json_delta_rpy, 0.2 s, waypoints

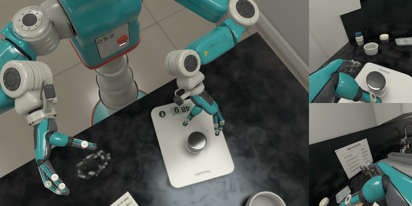R 371 -196 1247, 83 48 -29, 51 -86 3, 63, tips 10 -8 81, 14 69 82, 3 70 83, -8 70 80, -19 69 68. L 381 65 1017, 42 -46 -78, -74 -68 0, 63, tips 10 8 81, 14 -70 82, 2 -70 83, -8 -70 80, -19 -67 69. Camera 495 -138 1743, -29 18 -94, 52 85 0

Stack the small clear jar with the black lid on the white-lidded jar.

{"right": {"position": {"x": 0.2, "y": -0.1, "z": -0.1}}, "left": {"position": {"x": -14.8, "y": 16.6, "z": 29.8}, "thumb": {"thumb_x": 0.0, "thumb_y": 0.5, "thumb_z": 0.2}, "index": {"index_x": 0.0, "index_y": 0.5, "index_z": 0.3}, "middle": {"middle_x": 0.0, "middle_y": -0.3, "middle_z": -0.1}, "ring": {"ring_x": 0.1, "ring_y": -0.7, "ring_z": 0.0}, "little": {"little_x": -0.3, "little_y": -1.6, "little_z": -1.3}}}
